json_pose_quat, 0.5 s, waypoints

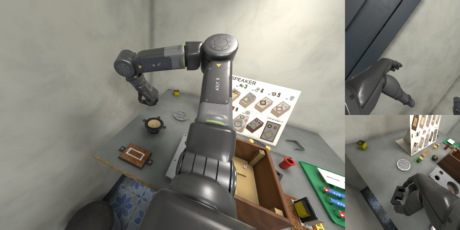R 367 -520 113, 32 -18 -93, -88 -42 -21, 33, tips 15 13 125, 15 78 125, 6 44 63, -10 41 57, -22 41 52. L 452 149 290, 18 -98 -7, -93 -15 -34, 96, tips 15 12 123, 21 -106 124, 4 -106 125, -13 -107 122, -28 -104 102. Base. Head -68 35. Camera 95 -83 437, 23 -76 -61, -92 -37 13
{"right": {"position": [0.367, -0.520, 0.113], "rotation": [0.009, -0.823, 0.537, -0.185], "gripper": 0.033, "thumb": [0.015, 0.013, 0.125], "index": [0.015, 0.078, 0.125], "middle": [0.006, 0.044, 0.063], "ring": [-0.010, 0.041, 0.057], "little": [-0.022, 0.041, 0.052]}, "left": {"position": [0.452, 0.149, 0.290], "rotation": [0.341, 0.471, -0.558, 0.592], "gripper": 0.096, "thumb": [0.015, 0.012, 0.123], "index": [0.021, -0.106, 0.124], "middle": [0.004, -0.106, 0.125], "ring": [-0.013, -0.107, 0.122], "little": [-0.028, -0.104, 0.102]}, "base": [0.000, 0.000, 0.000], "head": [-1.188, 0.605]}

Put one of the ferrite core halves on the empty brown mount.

{"right": {"position": [0.349, -0.422, 0.125], "rotation": [0.128, -0.802, 0.583, -0.029], "gripper": 0.018, "thumb": [0.017, 0.040, 0.119], "index": [0.018, 0.051, 0.119], "middle": [0.006, 0.045, 0.063], "ring": [-0.010, 0.043, 0.056], "little": [-0.022, 0.042, 0.051]}, "left": {"position": [0.452, 0.150, 0.289], "rotation": [0.342, 0.471, -0.557, 0.592]}}
